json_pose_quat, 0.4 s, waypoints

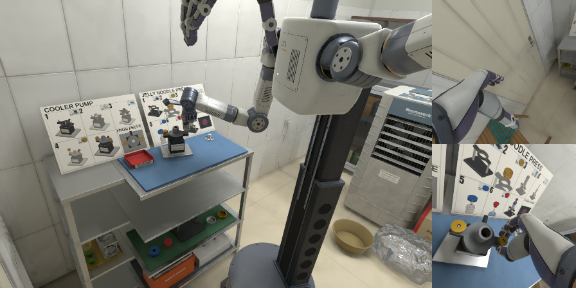R 411 -398 139, -1 0 -100, -12 -99 0, 19, tips 16 30 124, 23 64 125, 6 64 124, -10 41 61, -21 40 55. L 442 400 646, 0 0 -100, -100 0 0, 96, tips 15 12 123, 21 -106 124, 4 -106 125, -13 -107 122, -28 -104 102. Camera 549 763 676, -22 -86 -47, -97 22 6
{"right": {"position": [0.411, -0.398, 0.139], "rotation": [0.001, 0.998, -0.061, -0.004], "gripper": 0.019, "thumb": [0.016, 0.030, 0.124], "index": [0.023, 0.064, 0.125], "middle": [0.006, 0.064, 0.124], "ring": [-0.010, 0.041, 0.061], "little": [-0.021, 0.040, 0.055]}, "left": {"position": [0.442, 0.400, 0.646], "rotation": [0.000, 0.707, -0.707, 0.000], "gripper": 0.096, "thumb": [0.015, 0.012, 0.123], "index": [0.021, -0.106, 0.124], "middle": [0.004, -0.106, 0.125], "ring": [-0.013, -0.107, 0.122], "little": [-0.028, -0.104, 0.102]}}

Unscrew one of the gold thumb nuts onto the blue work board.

{"right": {"position": [0.410, -0.398, 0.139], "rotation": [0.002, 0.940, 0.341, 0.000], "gripper": 0.003, "thumb": [0.015, 0.048, 0.118], "index": [0.022, 0.057, 0.123], "middle": [0.005, 0.057, 0.122], "ring": [-0.010, 0.042, 0.058], "little": [-0.021, 0.040, 0.052]}}
